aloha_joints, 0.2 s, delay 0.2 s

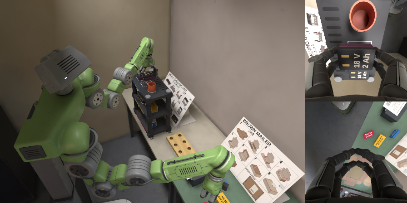R joints 15 20 91 6 68 -157 12, 558 -323 1160, 0 0 -100, 76 65 0, 0, tips 18 -8 146, 18 5 146, -18 6 146, -18 -7 146. L joints 49 50 55 11 114 154 77, 458 633 1191, 0 0 -100, -98 -20 0, 75, tips 19 46 147, 18 -46 146, -18 -45 147, -18 46 146. Torso joints 792. Base. Camera 265 -721 2022, 12 77 -62, 98 -18 -3
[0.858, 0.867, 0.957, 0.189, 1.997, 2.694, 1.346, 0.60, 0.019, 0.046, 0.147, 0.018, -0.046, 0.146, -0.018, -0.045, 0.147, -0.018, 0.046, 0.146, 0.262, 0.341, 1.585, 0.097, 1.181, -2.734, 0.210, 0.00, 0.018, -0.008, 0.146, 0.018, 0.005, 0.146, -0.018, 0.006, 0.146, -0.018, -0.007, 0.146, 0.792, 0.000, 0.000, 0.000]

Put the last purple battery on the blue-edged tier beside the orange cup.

[0.886, 0.753, 0.957, 0.289, 2.032, 2.654, 1.359, 0.48, 0.019, 0.027, 0.145, 0.018, -0.017, 0.142, -0.018, -0.017, 0.142, -0.018, 0.015, 0.141, 0.263, 0.341, 1.582, 0.101, 1.179, -2.733, 0.209, 0.00, 0.018, -0.006, 0.145, 0.018, 0.002, 0.144, -0.018, 0.003, 0.144, -0.018, -0.003, 0.144, 0.792, 0.000, 0.000, 0.000]
